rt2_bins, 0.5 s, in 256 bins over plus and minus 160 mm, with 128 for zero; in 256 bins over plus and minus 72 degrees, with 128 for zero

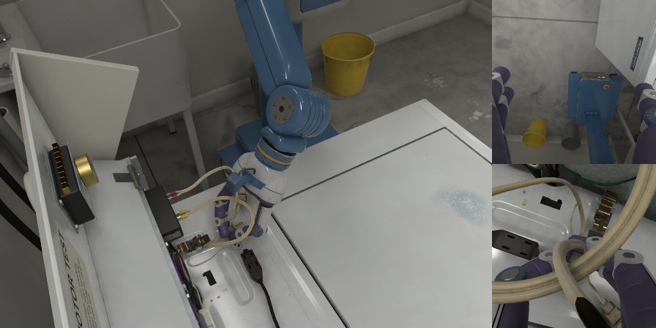R 679 -516 32, 4 -58 -81, -92 -34 20, 3, tips 0 -11 145, 12 1 144, -12 16 147. L 666 225 198, 0 0 -100, 0 -100 0, 126, tips 0 75 145, 12 -74 147, -12 -74 147. Camera 1080 -624 628, -64 24 -73, 43 90 -9

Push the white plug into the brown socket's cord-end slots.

0 148 152 132 103 131 163 255 128 129 128 128 129 129 128 130 130 128 128 128 128 128 128 0 128 128 128 128 128 128 128 128 128
